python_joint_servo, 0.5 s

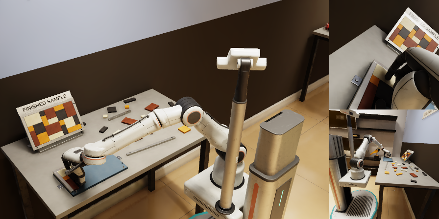R joints -72 35 75 -73 74 73, 442 628 873, 20 0 -98, 98 0 20, 34, tips 21 29 159, 22 104 162, 9 63 96, -14 59 85, -31 57 77. Torso joints 350. Base. Camera -754 1153 1982, 64 -57 -52, -66 -75 2
arm.servo_j([-1.250, 0.615, 1.302, -1.281, 1.298, 1.274])
arm.gripper.move(0.034)
arm.move_thumb(0.021, 0.029, 0.159)
arm.move_index(0.022, 0.104, 0.162)
arm.move_middle(0.009, 0.063, 0.096)
arm.move_ring(-0.014, 0.059, 0.085)
arm.move_little(-0.031, 0.057, 0.077)
torso.move(0.350)
base.move(0.000, 0.000, 0.000)

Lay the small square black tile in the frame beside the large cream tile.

arm.servo_j([-1.237, 0.520, 1.372, -1.271, 1.305, 1.245])
arm.gripper.move(0.023)
arm.move_thumb(0.024, 0.037, 0.155)
arm.move_index(0.024, 0.098, 0.156)
arm.move_middle(0.009, 0.062, 0.105)
arm.move_ring(-0.014, 0.057, 0.094)
arm.move_little(-0.030, 0.055, 0.084)
